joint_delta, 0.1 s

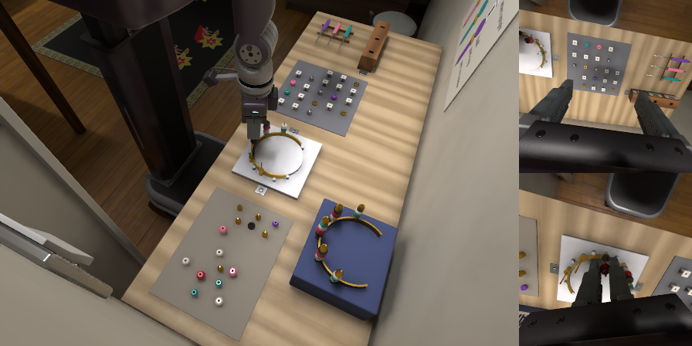R joints -9 18 80 78 -3 4 -14, 312 -149 854, -1 -1 -100, -44 90 0, 16. L joints -10 21 6 132 1 21 9, 345 137 1062, 0 0 -100, 0 100 0, 94. Torso joints 828. Base. Camera 518 -566 1398, -22 49 -84, 90 44 3

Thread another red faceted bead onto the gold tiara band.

R499540512460485485517493 L500499500501500500500500 B500500500
